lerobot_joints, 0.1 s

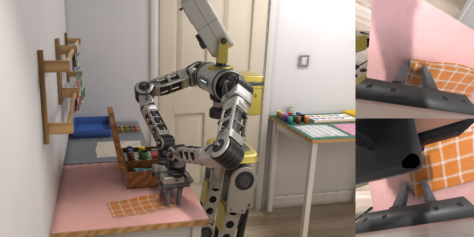R joints 77 -6 -127 93 66 -44 14, 283 102 16, 2 23 -97, 99 15 5, 33. L joints 36 54 -83 122 41 -71 -8, 274 180 16, 6 -7 -100, 99 16 5, 33. Torso joints 486. Base. Camera 572 1535 716, -22 -94 -25, -98 22 2
{"right_j1.pos": 77.3, "right_j2.pos": -5.7, "right_j3.pos": -126.8, "right_j4.pos": 92.8, "right_j5.pos": 65.7, "right_j6.pos": -44.1, "right_j7.pos": 13.5, "right_grip.pos": 30, "left_j1.pos": 36.1, "left_j2.pos": 54.3, "left_j3.pos": -83.4, "left_j4.pos": 122.1, "left_j5.pos": 40.7, "left_j6.pos": -70.8, "left_j7.pos": -8.1, "left_grip.pos": 30, "t1.pos": 486.4, "forward.pos": 0.0, "left.pos": 0.0, "turn_left.pos": 0.0}

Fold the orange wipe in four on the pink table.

{"right_j1.pos": 76.8, "right_j2.pos": -5.8, "right_j3.pos": -127.0, "right_j4.pos": 92.1, "right_j5.pos": 65.5, "right_j6.pos": -43.9, "right_j7.pos": 13.3, "right_grip.pos": 30, "left_j1.pos": 35.8, "left_j2.pos": 54.0, "left_j3.pos": -83.6, "left_j4.pos": 121.3, "left_j5.pos": 40.4, "left_j6.pos": -70.3, "left_j7.pos": -8.3, "left_grip.pos": 30, "t1.pos": 486.3, "forward.pos": 0.0, "left.pos": 0.0, "turn_left.pos": 0.0}
